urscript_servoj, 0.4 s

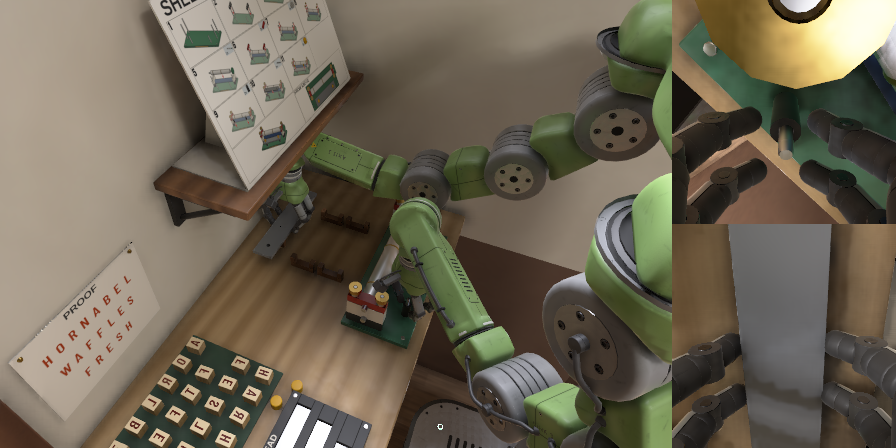R joints 2 40 6 53 142 114 142, 664 -217 850, 9 0 -100, 100 -3 9, 47, tips 19 -32 147, 18 32 147, -18 32 147, -18 -32 147. L joints -46 -31 71 67 139 134 -43, 301 -82 866, -10 -10 -99, 75 -67 0, 27, tips 18 22 147, 18 -22 147, -18 -19 146, -18 18 146. Torso joints 728. Base. Camera 253 525 1678, 25 -66 -71, -93 -37 2
servoj([0.0342, 0.6967, 0.0975, 0.9241, 2.4852, 1.9964, 2.4795]) # right
rq_move(159) # right
set_thumb([0.019, -0.032, 0.147]) # right
set_index([0.018, 0.032, 0.147]) # right
set_middle([-0.018, 0.032, 0.147]) # right
set_ring([-0.018, -0.032, 0.147]) # right
servoj([-0.8067, -0.5464, 1.2395, 1.1655, 2.4206, 2.3403, -0.7503]) # left
rq_move(200) # left
set_thumb([0.018, 0.022, 0.147]) # left
set_index([0.018, -0.022, 0.147]) # left
set_middle([-0.018, -0.019, 0.146]) # left
set_ring([-0.018, 0.018, 0.146]) # left
set_torso([0.728])
set_base([0.000, 0.000, 0.0000])

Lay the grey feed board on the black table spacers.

servoj([0.0330, 0.5384, 0.1530, 1.1206, 2.5112, 1.9421, 2.5088]) # right
rq_move(196) # right
set_thumb([0.019, -0.012, 0.141]) # right
set_index([0.018, 0.004, 0.137]) # right
set_middle([-0.018, 0.004, 0.138]) # right
set_ring([-0.018, -0.004, 0.138]) # right
servoj([-0.8075, -0.5477, 1.2403, 1.1668, 2.4202, 2.3407, -0.7498]) # left
set_index([0.018, -0.021, 0.147]) # left
set_middle([-0.018, -0.022, 0.147]) # left
set_ring([-0.018, 0.020, 0.146]) # left
set_base([0.000, 0.000, -0.0003])
